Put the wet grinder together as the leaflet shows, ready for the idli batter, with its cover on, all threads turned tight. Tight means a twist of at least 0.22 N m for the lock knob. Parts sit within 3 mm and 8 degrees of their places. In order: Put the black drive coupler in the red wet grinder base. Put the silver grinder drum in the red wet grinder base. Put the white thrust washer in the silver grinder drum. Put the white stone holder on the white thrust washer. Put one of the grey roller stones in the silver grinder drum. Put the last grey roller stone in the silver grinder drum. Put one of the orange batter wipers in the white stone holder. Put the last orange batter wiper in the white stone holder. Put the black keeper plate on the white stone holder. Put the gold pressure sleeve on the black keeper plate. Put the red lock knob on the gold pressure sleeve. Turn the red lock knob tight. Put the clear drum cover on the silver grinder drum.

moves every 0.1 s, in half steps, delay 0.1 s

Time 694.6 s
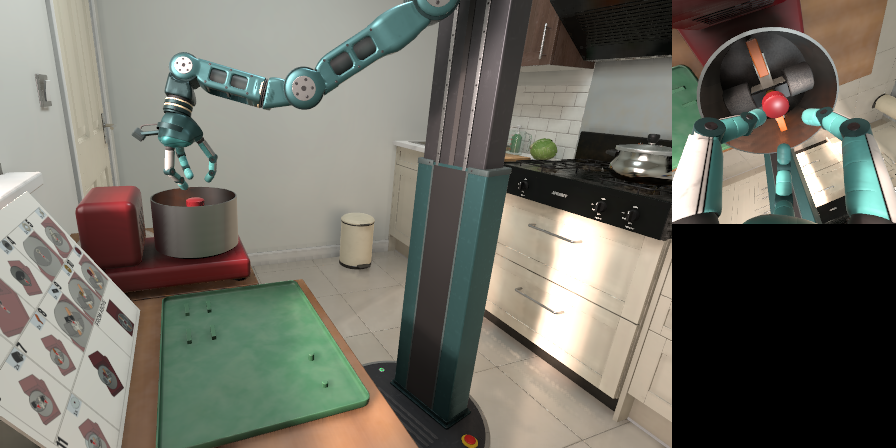C518 R415551485512596525540472587050t500467652i529517653m471517653e480497489

hold
R501500498 B500500498
B500500494
B500500489
B500500482
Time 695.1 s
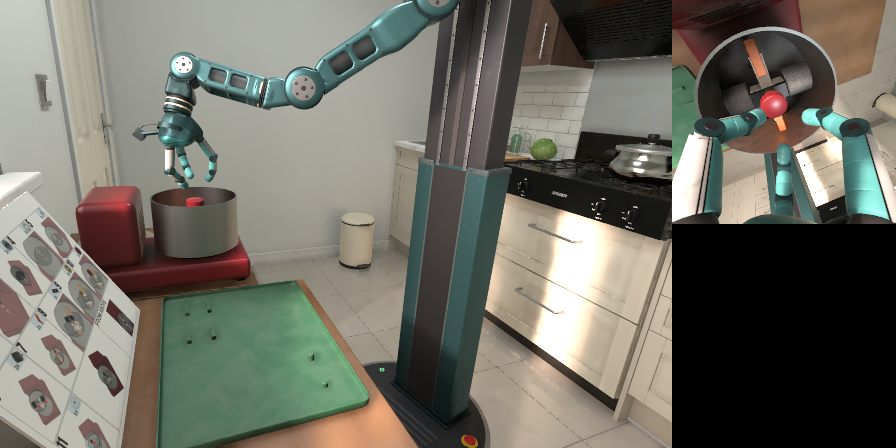C518 R414551486512596525541472587050t500467652i529517653m471517653e480497490

B500500476
R498500504 B500500469
B500500464
B500500458
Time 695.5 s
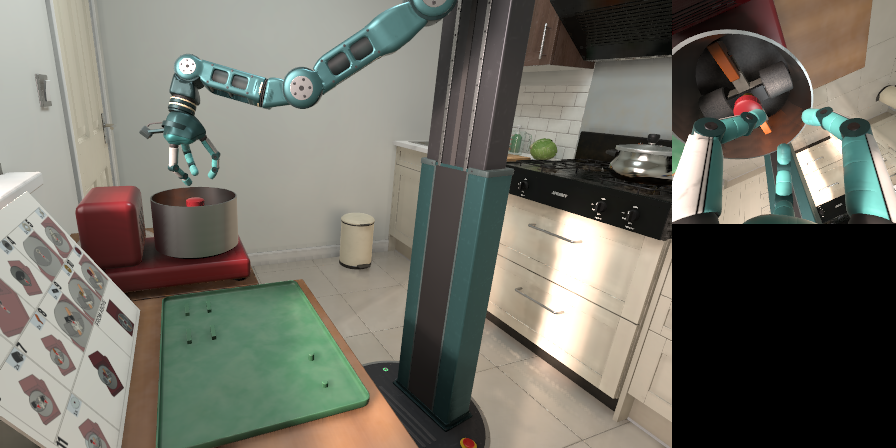C518 R413551500514596524548472583050t500467652i529517653m471517653e479497498

B500500452
B500500447
B500500442
B500500437
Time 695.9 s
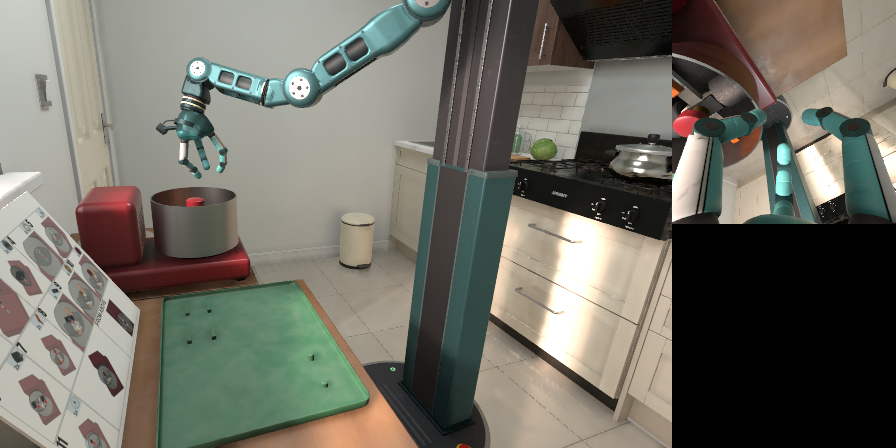C518 R414551522518596522560472575050t500467652i529517653m471517653e479497511

R501500503 B500500433
B500500429
B500500426
B500500422
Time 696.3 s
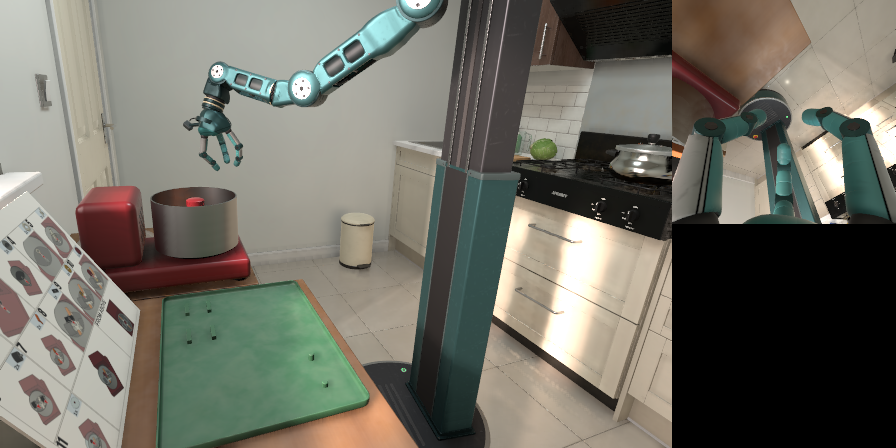C518 R421551553522596518574472561050t500467652i529517653m471517653e482497528

B500500419
B500500417
B500500415
B500500413
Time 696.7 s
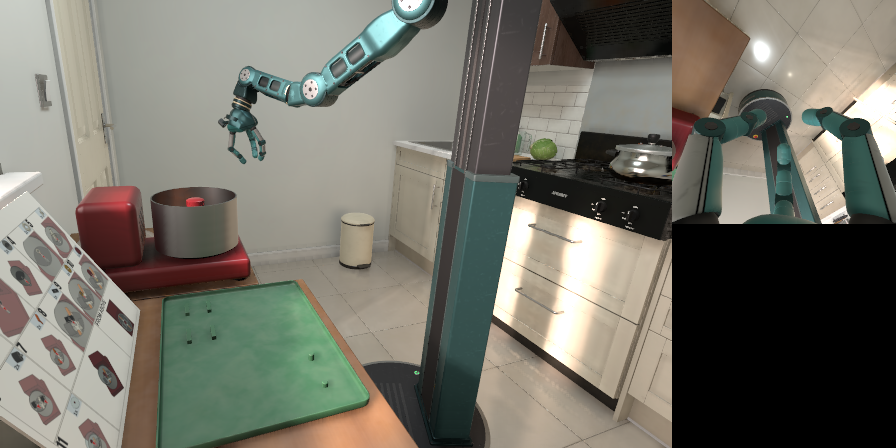C518 R436551586526596512587472541050t500467652i529517653m471517653e490497548

B500500411
B500500411
B500500411
B500500411
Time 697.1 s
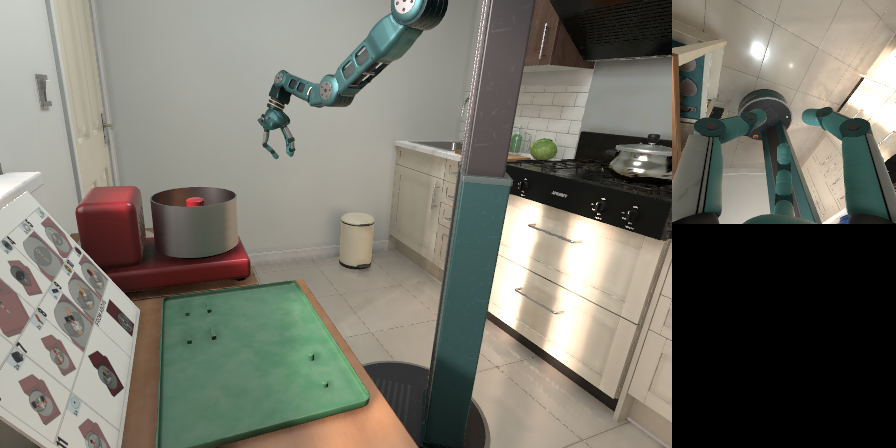C518 R465551620528596504595472515050t500467652i529517653m471517653e503497566

B500500411
B500500413
B500500415
B500500416
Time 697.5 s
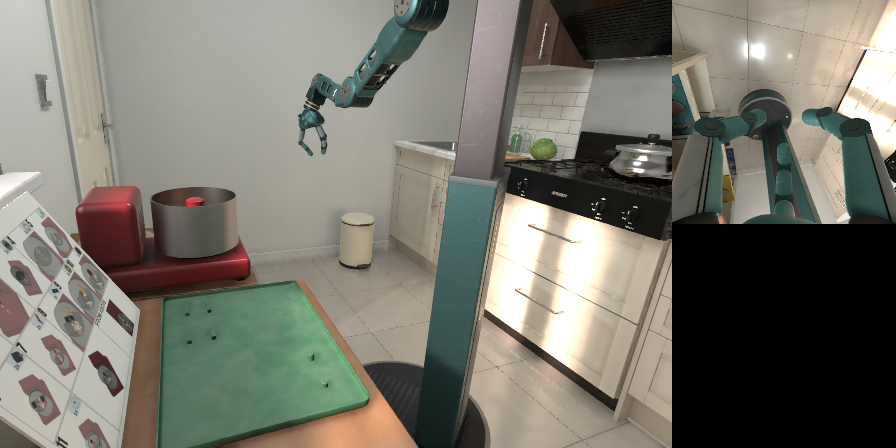C518 R493551639528596498596472494050t500467652i529517653m471517653e520497579

B500500419
B500500422
B500500426
B500500430
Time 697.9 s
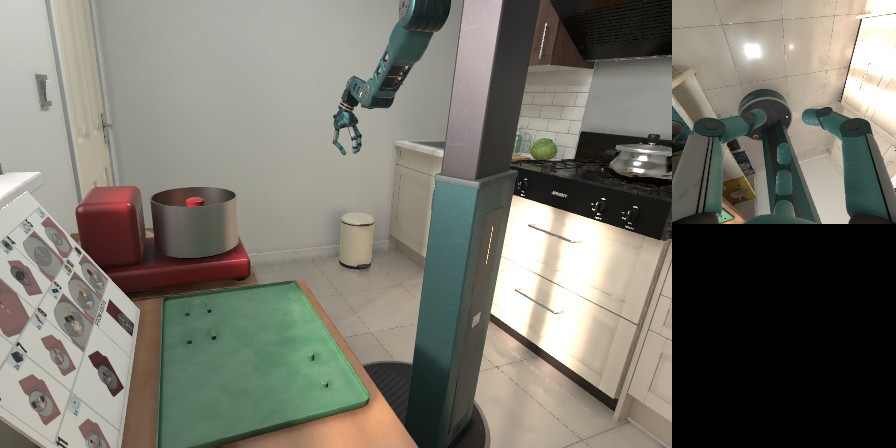C518 R525551652527596491592472472050t500467652i529517653m471517653e538497588

B500500434
B500500438
B500500443
R498498499 B500500449
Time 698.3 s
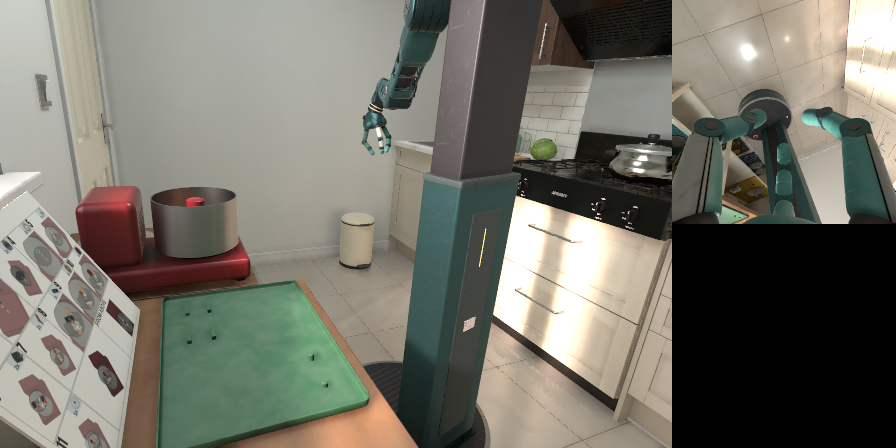C518 R555551657524596486584472454050t500467652i529517653m471517653e554497591

B500500454
B500500459
B500500465
R498500499 B500500472
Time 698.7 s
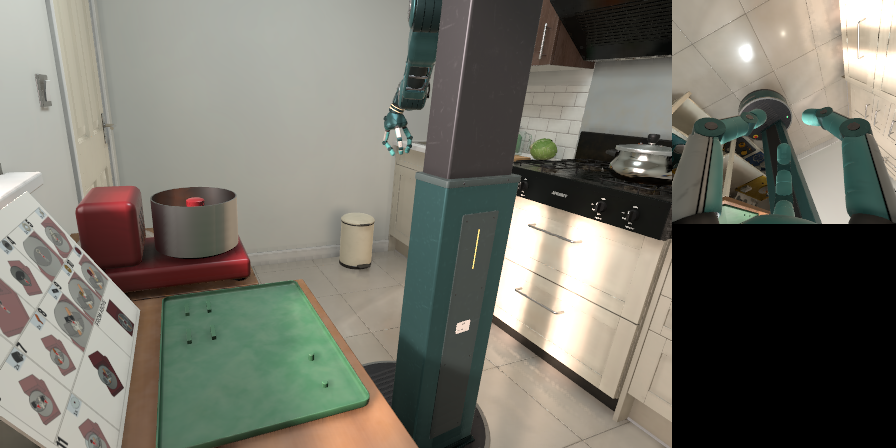C518 R571551658523596484579472446050t500467652i529517653m471517653e564497592

B500500478
B500500484
R497500501 B500500490
B501500497
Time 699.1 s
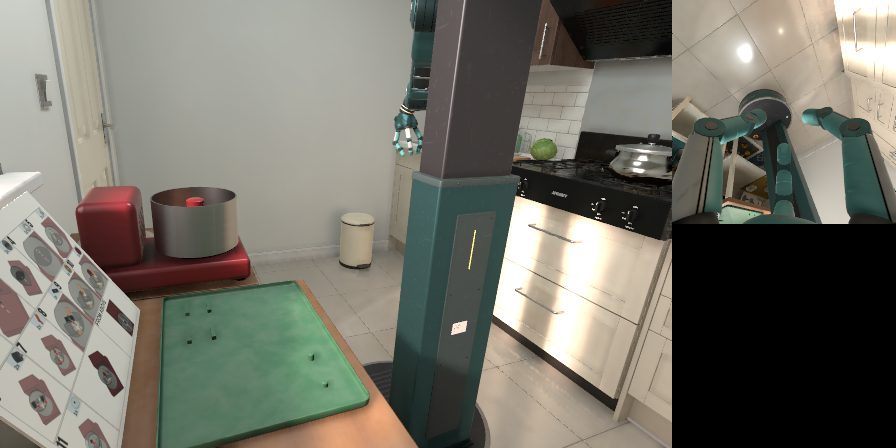C518 R578551657522596483576472442050t500467652i529517653m471517653e568497592

B507500507
B517500520
R496502503 B529501535
R492504507 B540502549
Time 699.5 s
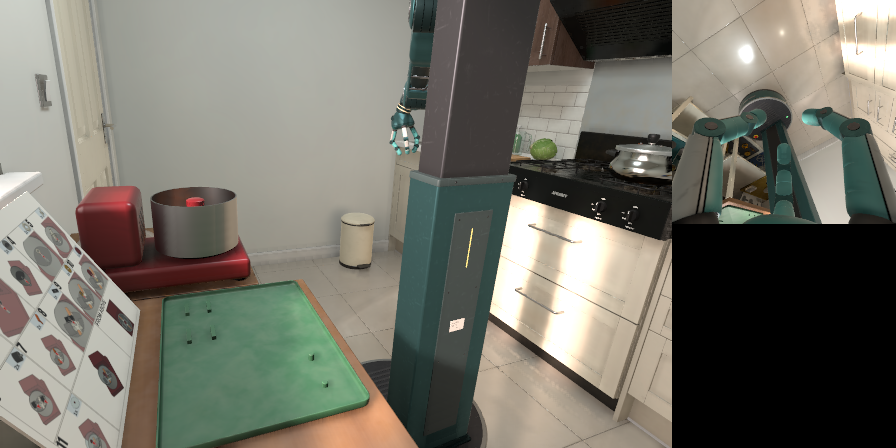C518 R569551662523596484579473445050t500467652i529517653m471517653e561497598

R489506508499498497500 B549503559
B557503567
B562504572
R496498498500500500500 B565505577
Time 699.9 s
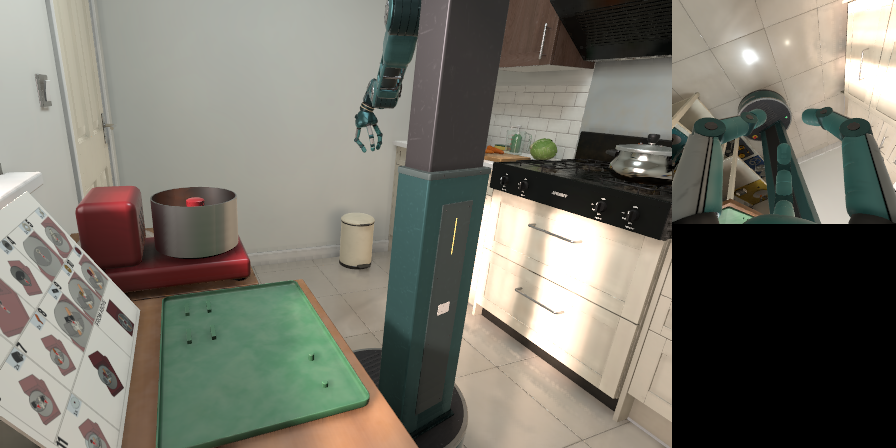C518 R527551681526596489588472462050t500467652i529517653m471517653e533497615

B566505578
B565505575
B561504570
B554504564
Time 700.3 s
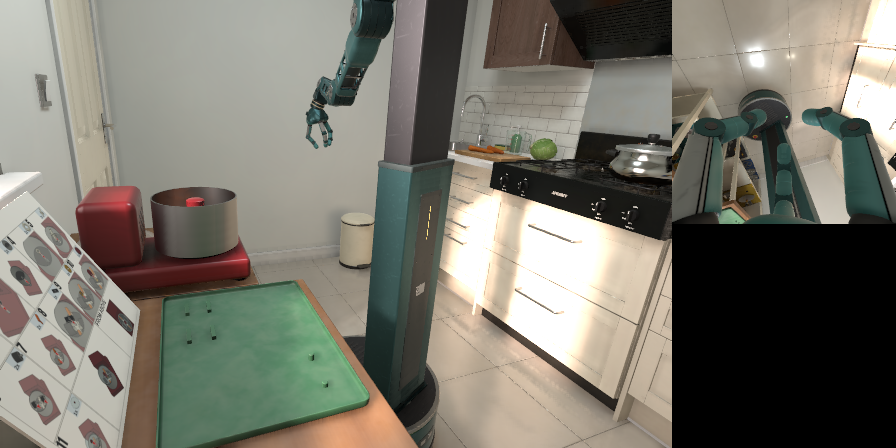C518 R475552692528596495594471483050t500467652i529517653m471517653e495497628

B547503555
R506496496 B538502543
B527501530
B515501517
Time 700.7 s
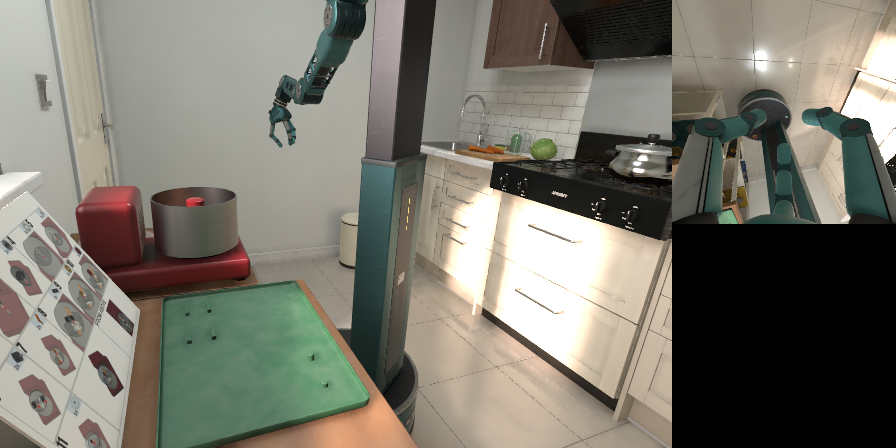C518 R442552692529596499596471496050t500467652i529517653m471517653e472497633

hold
R510496498
hold
hold
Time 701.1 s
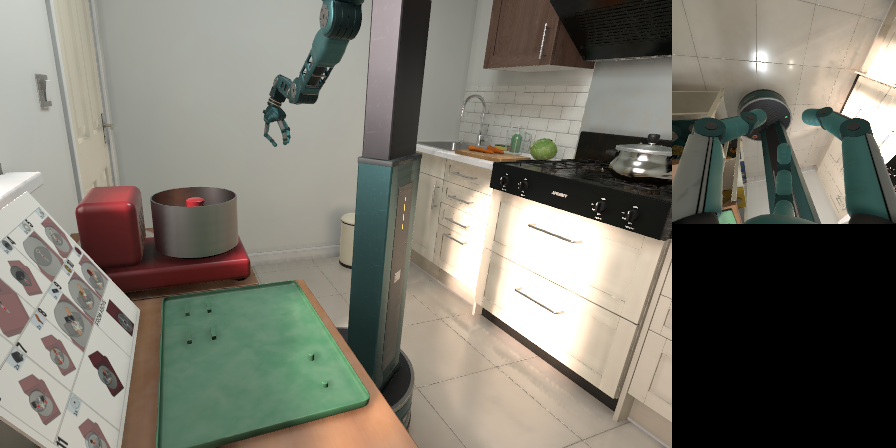C518 R442551692528596499596472496050t500467652i529517653m471517653e470497633

hold
hold
hold
hold
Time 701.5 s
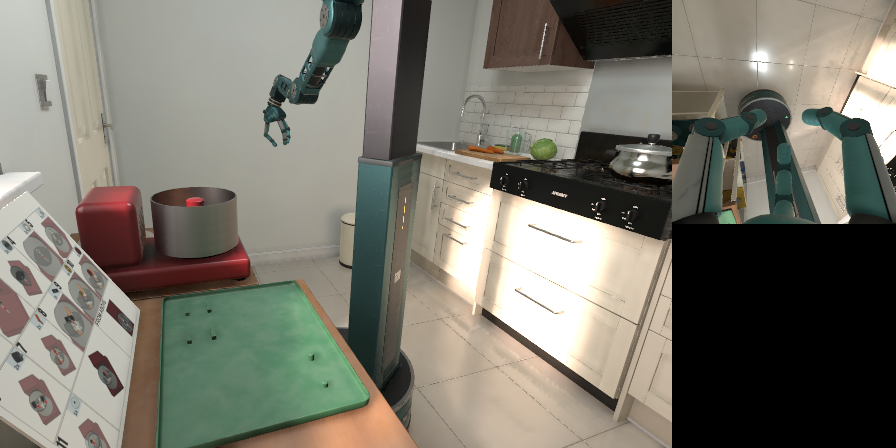C518 R441551692528596499596472496050t500467652i529517653m471517653e470497633

hold
R492488485509498504500t500502499i498499499m503498499
R483480467519498511500t500505499i493496498m507496498
R471480444527496518500t500501500i498499500m503498499
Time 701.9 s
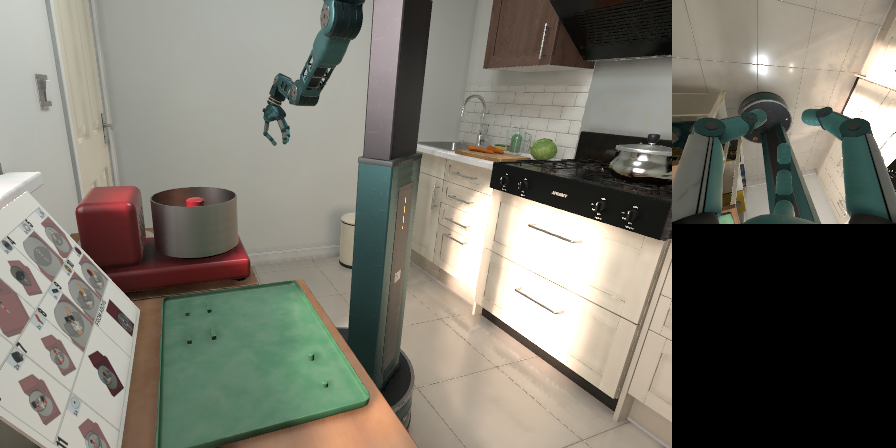C518 R439549690525597506597476496045t500469652i527515652m474515652e471503628

R466480428530494521500t500504499i495497498m505497498
R458480413529492523500t500498501i502501501m497502501
R452482406526490524500
R449484402522486524500
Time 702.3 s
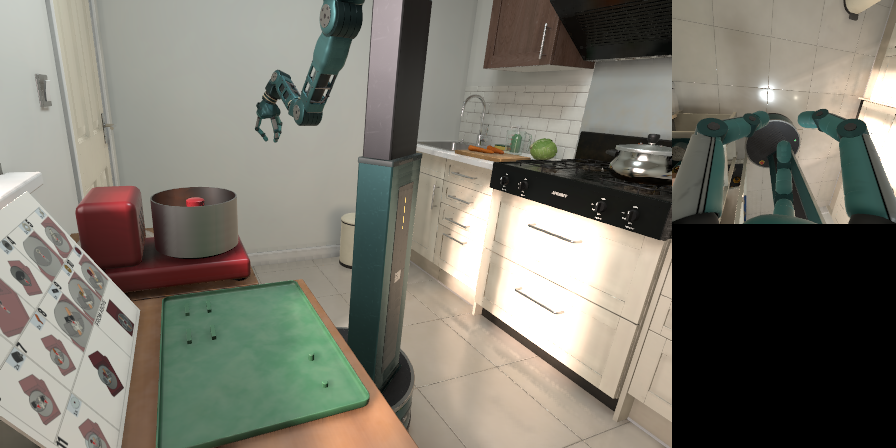C518 R430545673508596527600492498043t500469652i525515652m474515652e475519609

R448486401517486524500
R447488403511486519500
R445488402506484516500
R447488403502484514500
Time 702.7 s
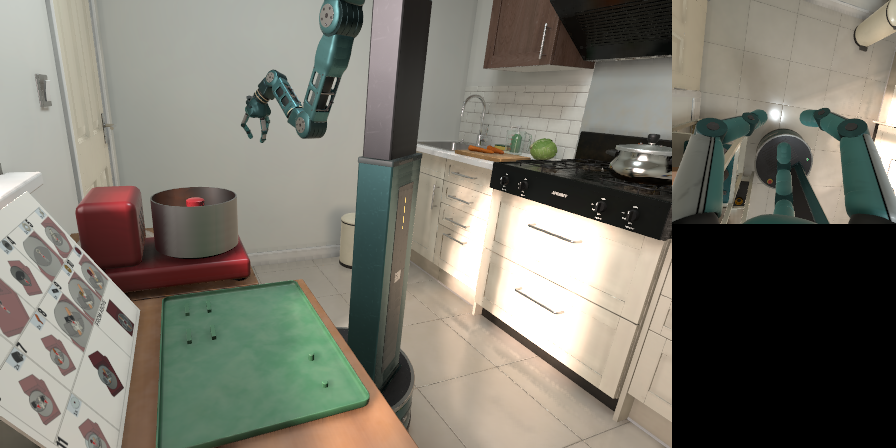C518 R419542653491593536599507508045t500469653i526515652m473516652e479526594

R447490403497482510500
R446492405496482509500
R446490405494482508500
R446492405493482505500
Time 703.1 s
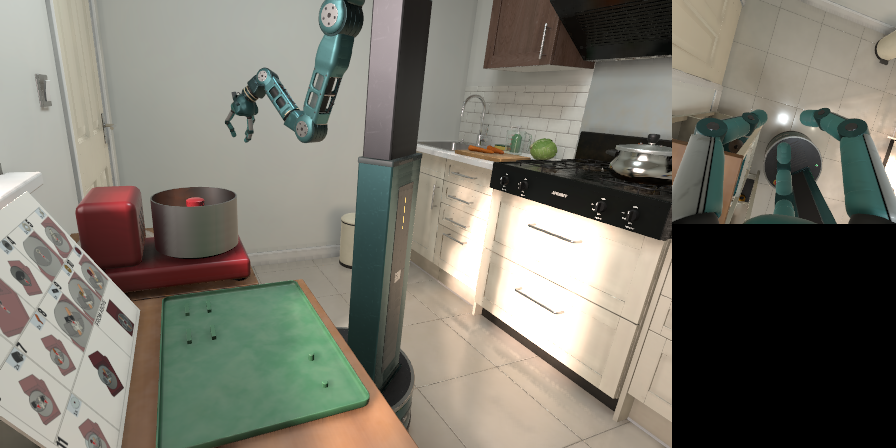C518 R407540633480592533597514521045t500469653i526515652m473516652e479528586

R446492405493482505500
R446492405493482505500
R446492405493482505500
R446492405493482505500
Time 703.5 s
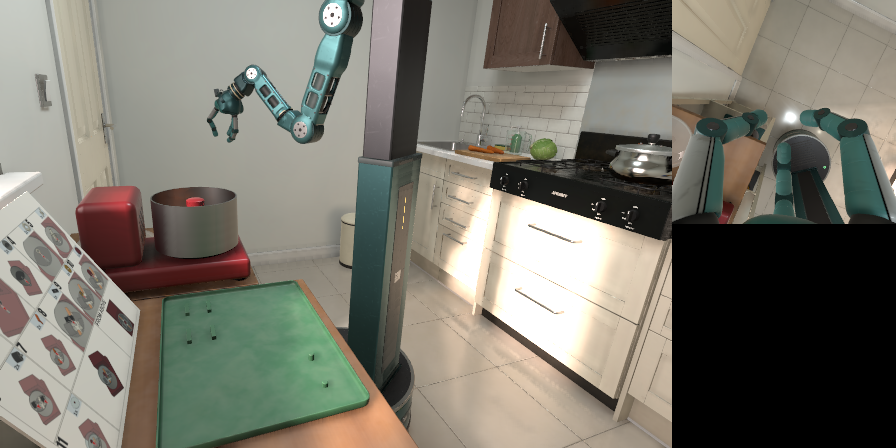C518 R395538613473593526593518532045t500469653i526515652m473516652e475527582

R446492405491482505500
R446492405492482503500
R445492407492484503500
R444494404492486503500
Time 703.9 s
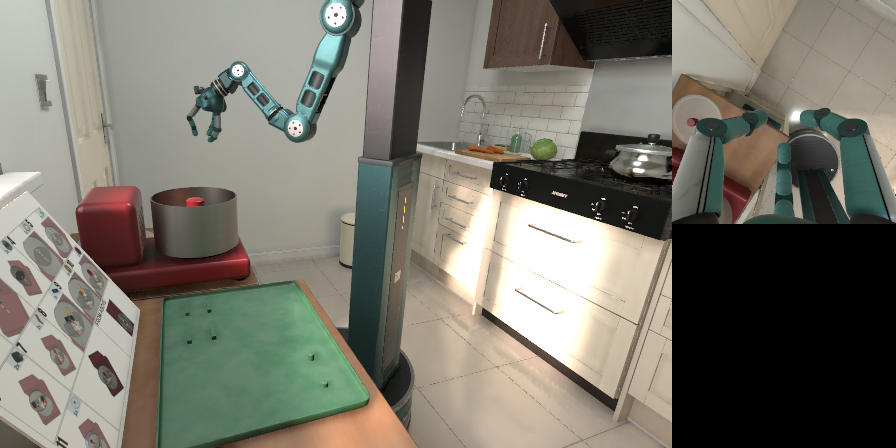C518 R384536593469593517588522542045t500469653i526515652m473516652e469526578

R444494404492486503500
R446496405492486503500
R446496405490486502500
R446496405490488502500
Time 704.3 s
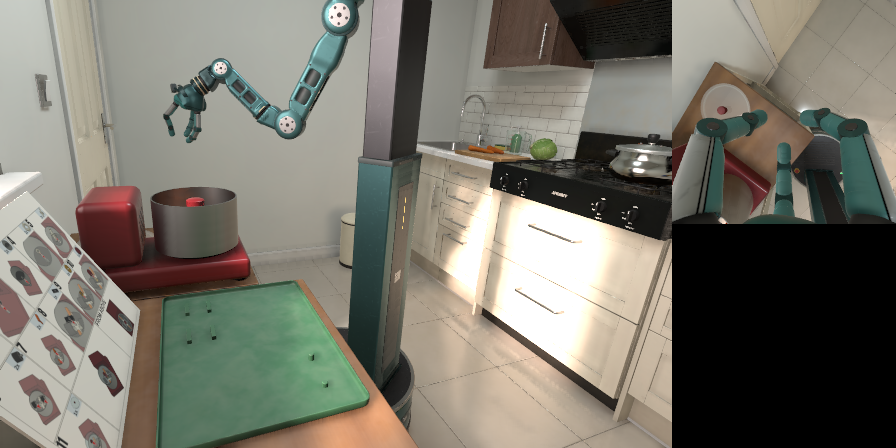C518 R372536572466594509583525549046t500469653i526515652m473516652e461522573

R446496405491490500500
R446498405492492498500
R444498404492492498500
R444498404492494498500
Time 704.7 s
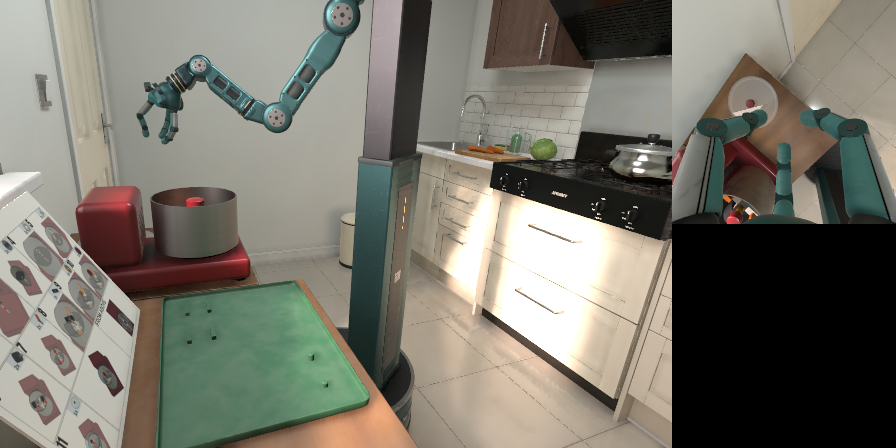C518 R360535552467595501580527553046t500469653i526515652m473516652e451517566

R444500404491494496500
R446502410491496496500
R449504413492498498500
R457506424491500500500
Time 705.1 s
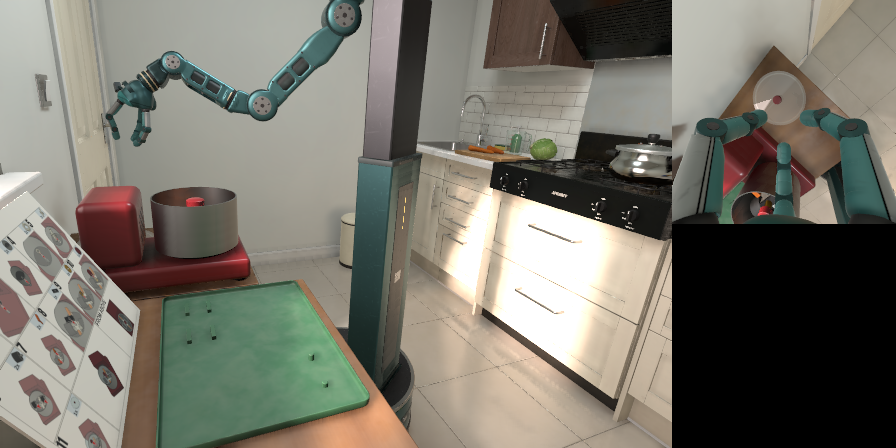C518 R349536532471595495580527554046t500469653i526515652m473516652e441507558

R464508436491500500500
R474512457
R484514474
R493510488
